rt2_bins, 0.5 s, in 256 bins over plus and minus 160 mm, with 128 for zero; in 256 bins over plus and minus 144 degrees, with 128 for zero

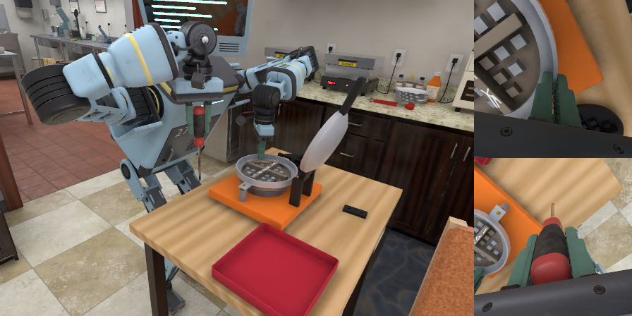R 391 -265 275, 1 1 -100, -53 -85 -1, 29. L 395 37 102, 0 0 -100, -71 71 0, 4. Base. Camera 877 -756 520, -54 73 -42, 79 61 5

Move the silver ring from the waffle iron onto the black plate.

0 128 128 128 128 128 128 254 128 128 135 128 128 128 255 128 128 128
